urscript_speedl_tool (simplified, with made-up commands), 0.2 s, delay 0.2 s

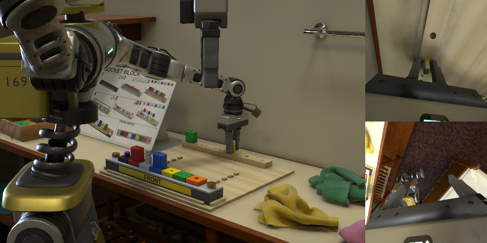R 41 132 834, 0 100 0, 0 0 -100, 110. L 168 533 1755, 0 100 0, -68 0 -73, 26. Base. Camera 1361, 0 24 97, 100 0 0

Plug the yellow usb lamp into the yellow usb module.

right: speedl(in_tool([0.000, 0.000, 0.000, 0.00, 0.00, 0.00]), a=5)
right: rq_move(0)
left: speedl(in_tool([0.000, 0.000, -0.015, 0.00, 0.00, 0.00]), a=5)
left: rq_move(254)
set_base([0.000, 0.000, 0.00])
